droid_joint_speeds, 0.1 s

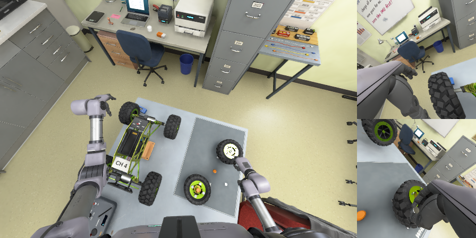R joints -43 26 103 20 -22 3, 211 -392 883, 0 0 -100, 100 9 0, 10, tips 15 33 124, 21 59 125, 5 59 125, -12 42 56, -28 39 52. L joints 22 22 82 23 -67 -3, 593 424 1073, 0 0 -100, -100 0 0, 96, tips 15 12 123, 26 -105 124, 5 -106 125, -16 -106 122, -40 -102 103. Torso joints 686. Base. Camera 216 -2 1773, 36 -1 -93, -4 -100 0

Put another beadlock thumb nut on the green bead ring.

[0.31, 0.56, -0.01, 2.05, -0.56, -2.44, 1.00, 0.000, 0.000, 0.000, 0.000, 0.000, 0.000, 0.000, 0.000, 0.000, 0.000, 0.000, 0.000, 0.000, 0.000, 0.000, 0.00, 0.01, 0.00, 0.00, 0.00, 0.00, 0.00, 0.000, 0.000, 0.000, 0.000, 0.000, 0.000, 0.000, 0.000, 0.000, 0.000, 0.000, 0.000, 0.000, 0.000, 0.000, 0.000, 0.000, 0.000, 0.00]
